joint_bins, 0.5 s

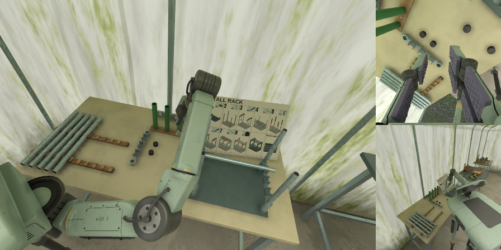R joints 61 110 -60 79 -54 110 60, 697 -80 280, 2 35 -94, -40 -86 -33, 32. Torso joints 569. Base. Camera 312 -408 781, 57 44 -70, 67 -74 9

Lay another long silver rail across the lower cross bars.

115 133 137 186 135 115 147 67 128 128 128 128
